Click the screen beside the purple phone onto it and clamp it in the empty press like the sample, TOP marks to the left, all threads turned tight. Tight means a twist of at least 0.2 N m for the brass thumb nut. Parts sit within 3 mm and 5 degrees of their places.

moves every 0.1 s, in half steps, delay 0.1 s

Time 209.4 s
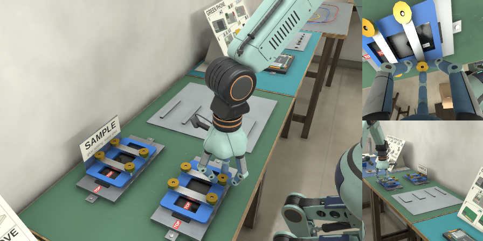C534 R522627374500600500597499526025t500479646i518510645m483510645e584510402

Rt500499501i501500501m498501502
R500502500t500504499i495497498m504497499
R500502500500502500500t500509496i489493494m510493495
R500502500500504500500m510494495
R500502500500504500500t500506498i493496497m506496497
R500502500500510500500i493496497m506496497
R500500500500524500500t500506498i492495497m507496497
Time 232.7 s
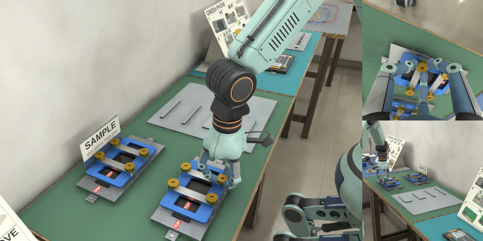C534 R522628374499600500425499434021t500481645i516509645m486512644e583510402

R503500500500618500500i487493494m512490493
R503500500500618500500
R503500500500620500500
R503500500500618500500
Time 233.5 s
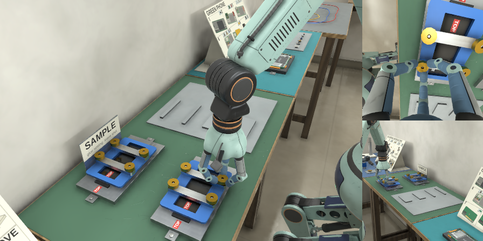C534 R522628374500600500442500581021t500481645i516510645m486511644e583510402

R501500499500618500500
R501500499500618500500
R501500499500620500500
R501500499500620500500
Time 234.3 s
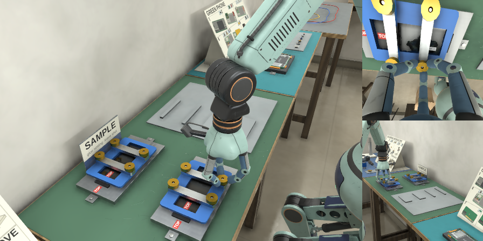C534 R523628374500600500579500562021t500480645i516509645m486511644e583510402

R499500499500500500500
hold
R500500500500498500500t500507497i490495495m509494495
R500500500500488500500t500502499i496498498m503498498
R500500500500472500500t500499500i501500500m499500500
R500500500500438500500t500499500i501500500m499501500
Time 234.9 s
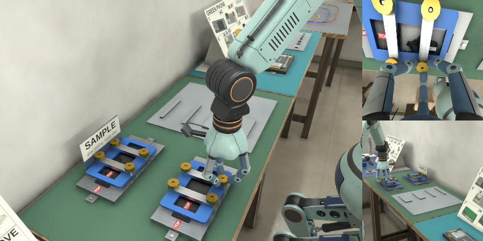C534 R523628374500600500576500565022t500480645i516510645m486511644e583510402

R500500500500402500500i501500500
R500500500500386500500
R500500500500380500500
R500500500500382500500
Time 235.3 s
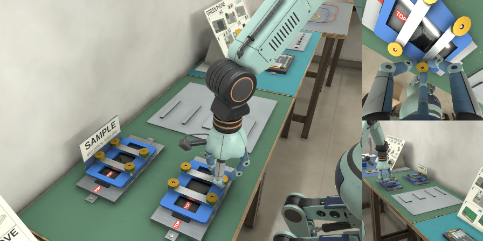C534 R523628374500600500523500597025t500478645i518511646m484512645e583510402

R499500499499382499500
R500500497499382499500
R500500500500382500500i499498500
R500500500500380500500i499498499
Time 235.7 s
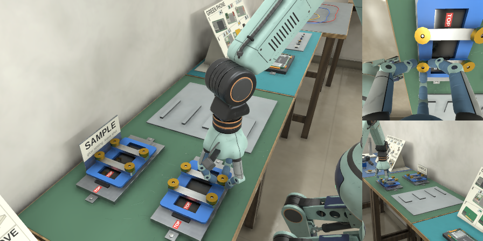C534 R522628374500600500430500572026t500479645i518511646m483512645e583510402

R500500500500382500500m502499499
R500500500500382500500
R500500500499380499500
R500500500499382499500m503499499
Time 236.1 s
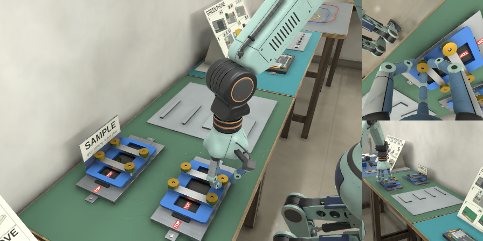C534 R522628374499600500400499491026t500479645i518510645m483511645e583510402

R500500500500380500500
R501500499500380500500i499499500
R501500499500382500500m504500499
R500500500500382500500
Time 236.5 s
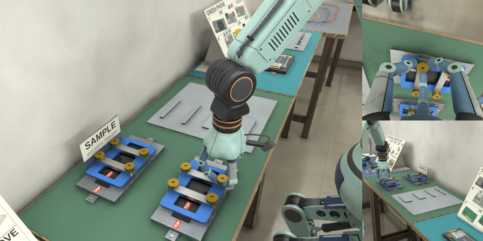C534 R522628374500600500436500423025t500479645i518510645m483511645e583510402

R500500500500380500500i499500500m505500499
R503500500500382500500
R503500500500384500500
R500500500500384500500t500501500
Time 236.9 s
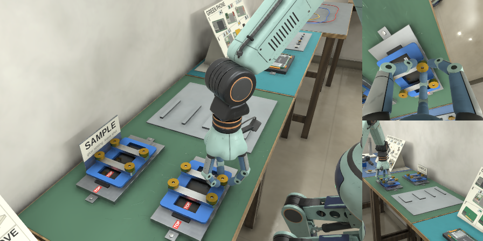C534 R522628374500600500519500402025t500479645i517510646m484512645e583510402

R500500500500382500500i501500500m504499498
R501500501500380500500
R501500501500382500500
R500500500500382500500m504499498
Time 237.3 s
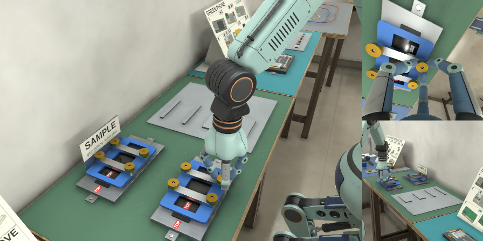C534 R523628374500600500593500462025t500479646i518510646m485512645e583510402

R500500500500390500500
R500500500500430500500t500501499m503498499
R500500500500474500500i499500500
hold
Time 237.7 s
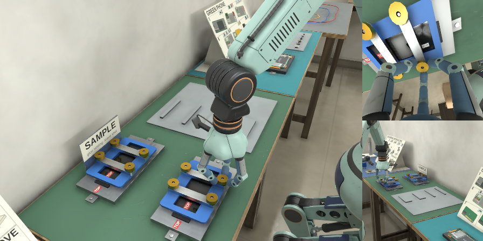C534 R523628374500600500597500525025t500479645i518510646m486511644e583510402

hold
R499500501500502500500t500499501m498498501
R500502503500504500500t500502500i495497498m501496500
R500502500500504500500t500505499i492495497m505495498
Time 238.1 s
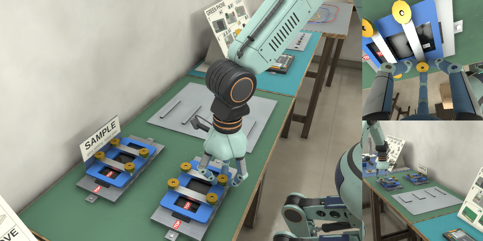C534 R523628374500600500597500525025t500478646i518511646m484511645e583510402

R500502500500504500500t500504499i495497498m504497498
R500500500500510500500t500505498i495496497m505496497
R500500500500524500500t500506498i493496497m506495497
R500502500500562500500t500507497i492495496m507494496
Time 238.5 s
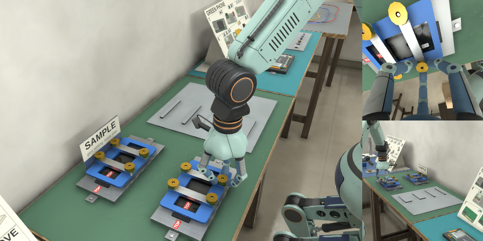C534 R523628374500600500598500518023t500479646i516509645m485510645e583510402

R500500500500598500500
R500500500500614500500t500507497i491496496m508493496
R499500501500618500500t500509496i489495495m510492495
R499500501500618500500t500510496i488494494m511491494
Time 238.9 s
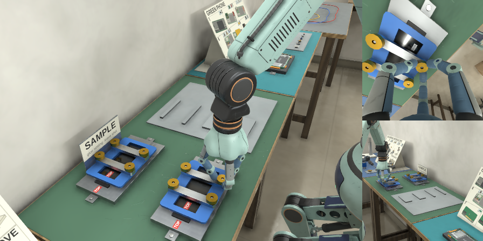C534 R523628374500600500586500449022t500479646i516509645m485510645e583510402

R500500500501618499500m512491493
R500500500501618499500t500509496m512490493
R499500501500618500500
R501500501501618501500
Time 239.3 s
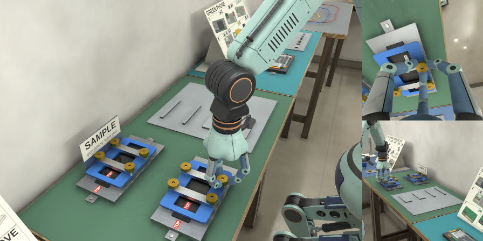C534 R522628373500600500515500401021t500480645i515509645m485511645e583510402

R501500501500620500500
R501500501500620500500
R501500501500618500500
R501500501500616500500
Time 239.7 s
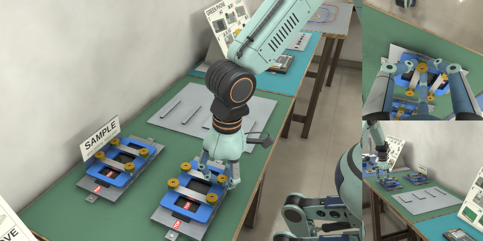C534 R522628374499600500432499426021t500480645i515509645m485511645e583510402

R503500503500618500500
R504500502501618499500
R503500500500618500500
R503500500500620500500
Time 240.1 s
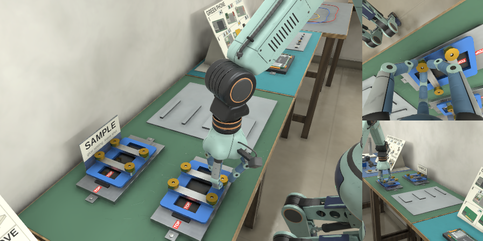C534 R522628374500600500400500506021t500480645i515510645m485511645e583510402

R503500500500618500500
R503500500500618500500
R504500499500618500500
R503500497500620500500m511489493
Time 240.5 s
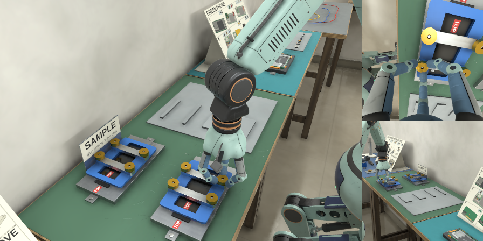C534 R522628374500600500451500587021t500480645i516510645m486511645e583510402

R501500499500618500500
R501498499500618500500
R501498499500620500500
R501500499500618500500
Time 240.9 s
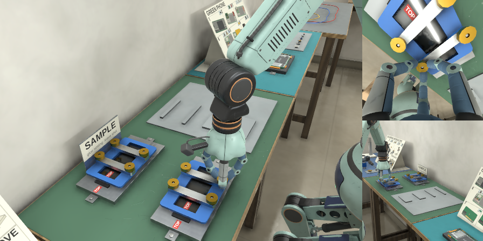C534 R522628374500600500526500597021t500480645i516509645m486511645e583510402

R500500497501610501500
R500498497501568501500
R500498497500526500500
hold
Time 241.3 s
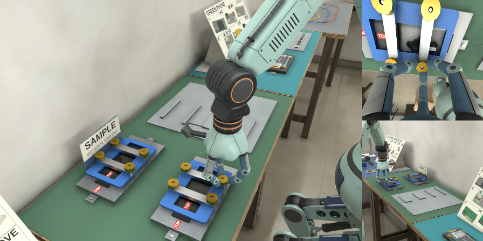C534 R523628374500600500579500562021t500480645i516509645m486510645e583510402

Ri488494494m510489493
R499500499500498500500t500507497i491496496m508492495
R499500499500488500500t500502499i497498499m503497499
R499500499500472500500t500499500i501500500m499501500
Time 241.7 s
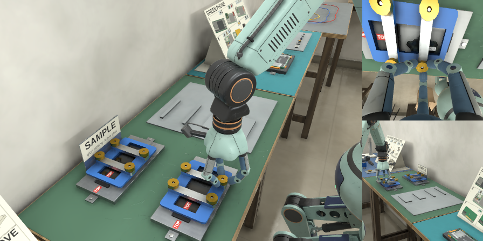C534 R523628374500600500578500562022t500480645i516510645m485510645e583510402

R500500500500434500500t500499500i501500500
R500500500500400500500
R500500500499386499500
R500500500499382499500
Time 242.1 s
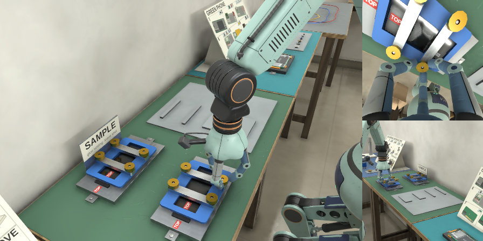C534 R523628374500600500523500597025t500478645i517511646m484511645e583510402

R500500500500382500500
R501500499500384500500t500501500i499498499
R501500499499382499500
R500500500499380499500
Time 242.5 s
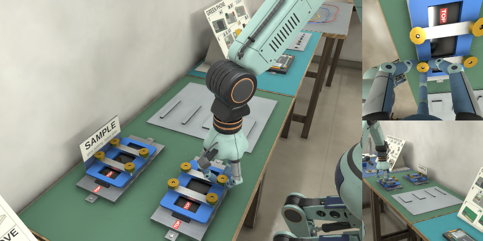C534 R523628374500600501448499585025t500479645i518511646m484511645e583510402

R500500500500384500500
R500500500500384500500i498497499
R500500500499382499500i498497499
R499500499499380499500
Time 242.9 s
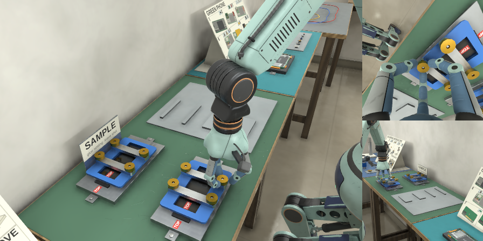C534 R522628374500600500400500503025t500479645i518511646m483511645e583510402

R501500499500382500500m502500499
R501500499500392500500m503499499
R500500500500432500500i498498499
hold
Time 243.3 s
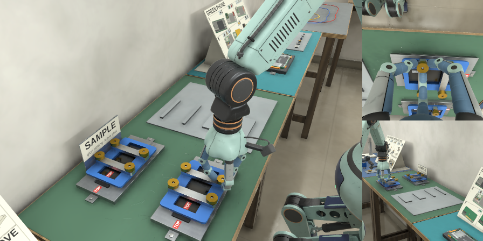C534 R522628374500600500424500435025t500479645i517510645m483511645e583510402

Rm504500499
Rm504500499
R500500500500506500500t500502501i502500501m498501501
R500500500500542500500i502501501m497501501
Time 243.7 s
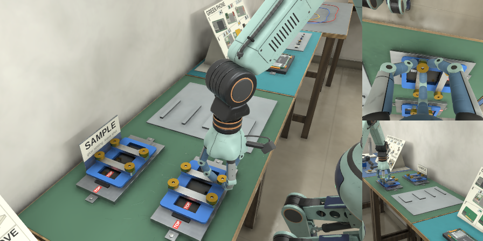C534 R522628374500600500424500435025t500479646i517510645m483511645e583510402

R500500500500580500500t500503501
R500500500500598500500t500505498i492496497m507495497
R500500500500600500500t500512494i483491492m517489492
R500500500500602500500t500517490i477487486m522486487
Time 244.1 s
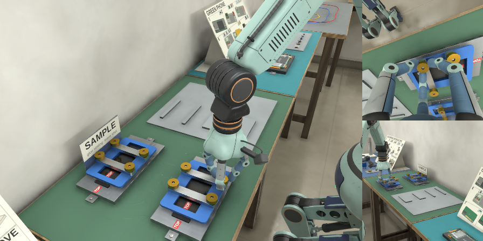C534 R523628374500600500401500487023t500482646i518509646m483511645e583510402

R500500500500602500500i478489487
R500500500500602500500m519488488
R500498500500602500500t500515492
R500498500501602501500m518487488
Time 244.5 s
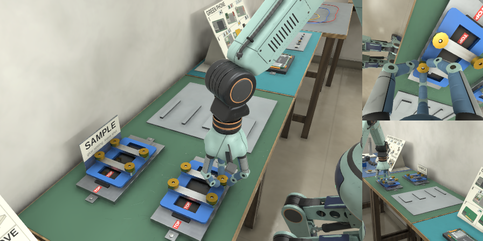C534 R522628374500600500426500567020t500483645i517508645m485510645e583510402

R500498500501600501500
R500498500500600500500
R500498500500602500500
R501498501500600500500
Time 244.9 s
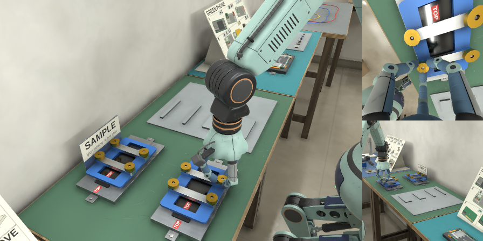C534 R522628374500600500482500598020t500483645i517508645m485510645e583510402

R501498501500602500500i477491487
R501498501500602500500t500512494i480493489m515488491
R501498501501594501500t500514493i478492488m516487490
R501498501500558500500t500515492i477492487m517486489
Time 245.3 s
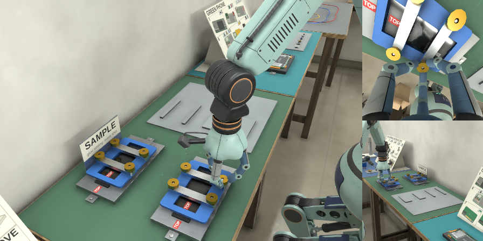C534 R522628374500600500561500579020t500482645i517507645m485509645e583510402

R500498500500522500500
Rm517487489
hold
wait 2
R503498500
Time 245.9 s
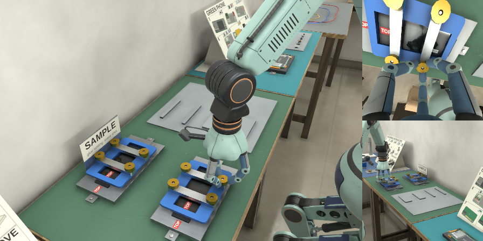C534 R522628374500600500568500573020t500482645i517507645m485509645e583510402

R503496500
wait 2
Rt500508496i488496494m509493495
Rt500499500i499500500m501500500
Rt500498500i502501500m498501500
Rt500498500i502502500m497501500
R500498500
Rm499501500
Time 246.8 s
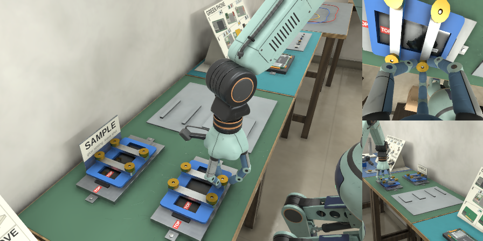C534 R523628374500600500568500573026t500478646i520509646m483510645e583510402

R500500500500476500500
R500500500500434500500
R500498500500404500500
R500498500500394500500
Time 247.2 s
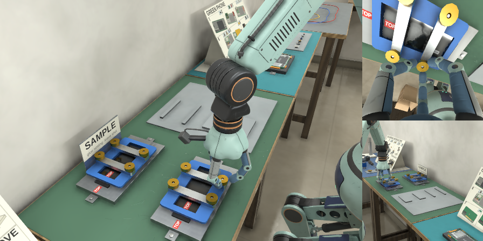C534 R523628374500600500550500586027t500478646i520509646m482511645e583510402

R500498500500392500500t500498500i501501500m498500500
R500498500499394499500i501502501m498501501
R500494500499392499500m498501501
R499488501500392500500t500499501i501502501m498501501
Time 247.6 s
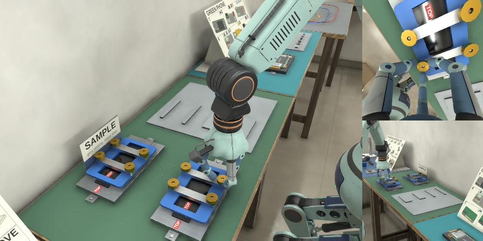C534 R523627374500600500473500596029t500477646i521510646m481511645e584509402

R500484500500394500500t500499501
R500482500500392500500
R490484498500394500500t500499500
R476488497500392500500
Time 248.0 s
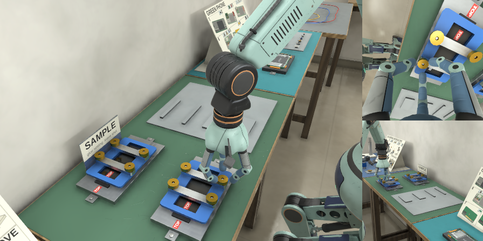C534 R523624374500600500412500547032t500476647i521512647m479512646e585508403

R465492497500394500500i500501500
R460494498500394500500
R459496497500392500500
R456498496500392500500
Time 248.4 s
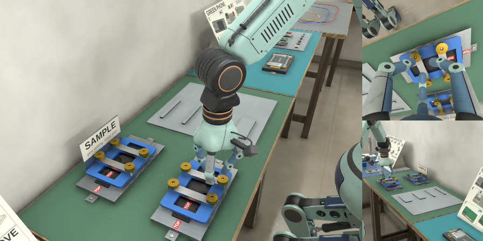C534 R516622373500600500405499470033t500475647i521512647m479512646e582510402

R451500496500392500500
R449502498500394500500
R453502496500394500500
R459500497500394500500
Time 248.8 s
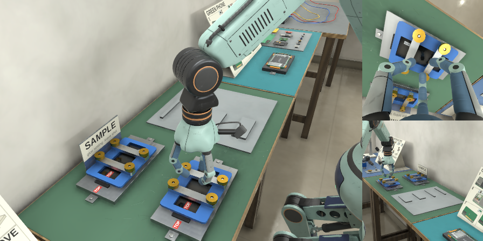C534 R506622372500600500456500410033t500475647i521513647m479512646e576515400

R462500497500394500500
R465500497500394500500
R470504497499392501500
R482512498499394501500
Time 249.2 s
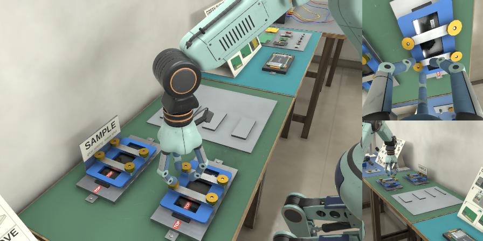C534 R497622372501600500534500406033t500475647i521513647m479512646e570521398

R489518499500392500500
R490516498500392500500
R494516500499394501500
R497514500499396501500
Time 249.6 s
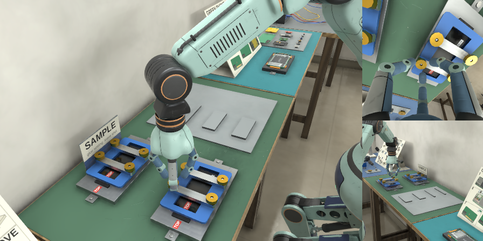C534 R494625371501600500592499460033t500475647i521513647m479512646e567524397

R499510501500416500500
R500510500500460500500
R500508500
hold
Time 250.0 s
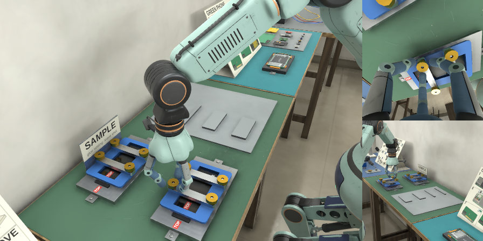C534 R493628371500600500599500516033t500475647i521513647m479512646e566525397

hold
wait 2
R500502500
hold
hold
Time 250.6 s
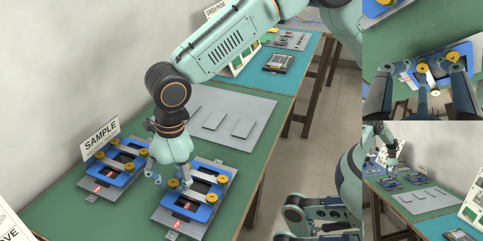C534 R493628371500600500599500516033t500475647i521513647m479512646e566525397

hold
Rt500510500i496497500m508495500
R500500500500502500500
Rt500505500i496497500m504498500
R500500500500504500500t500499499i495497500m499500500
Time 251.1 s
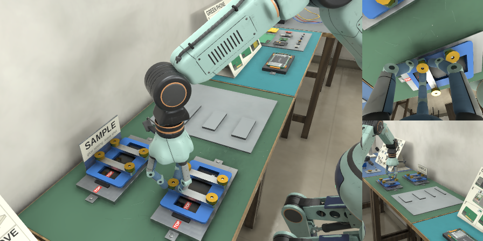C534 R493628371500600500599500515024t500481648i518510647m483510647e566525397

R501502501500510500500i498499500
R501502501500524500500t500508497i494497497m508495496
R500500500500562500500t500513496i490495495m514492494
R500500500500598500500t500513495i489495494m514491493
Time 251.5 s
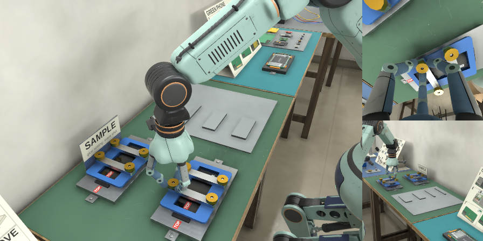C534 R493628371500600500600500500023t500480647i516509647m483510647e566525397

R500500500500614500500t500512495i489494494
R500500500500618500500t500513494i487493493m515489492
R500500500501618499500t500514494i485492492m516488491
R500500500501620499500t500515493m517488490
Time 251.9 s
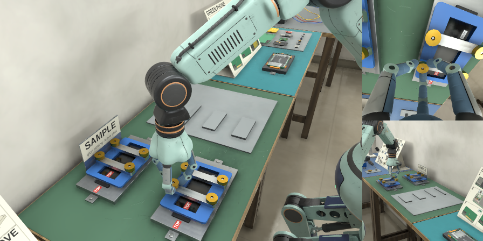C534 R493628371500600499566500425021t500482647i516509646m484510647e566525397

R500500500500618500500i485492491
R500498500501618501500m517488490
R500498500500618500500
R500500500500620500500
